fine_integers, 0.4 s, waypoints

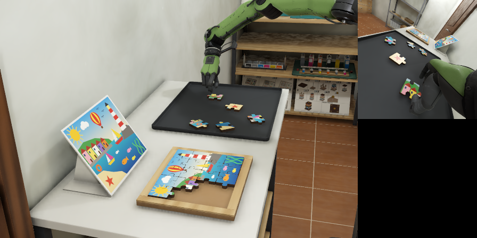R 201 -651 36, 0 9 -100, 81 58 5, 31, tips 16 16 108, 16 79 108, 7 43 74, -10 40 66. Base. Camera 1208 597 623, -51 -76 -40, -82 57 -3
20082,-65125,3575,-14130,-27593,-1184,3053,1567,1559,10769,1574,7883,10816,656,4341,7386,-1040,4019,6567,0,0,0

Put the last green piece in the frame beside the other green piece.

20082,-65073,639,-14275,-27956,-43,3278,1468,1363,10964,1476,7980,11012,658,4358,7359,-963,4075,6513,1,0,-5
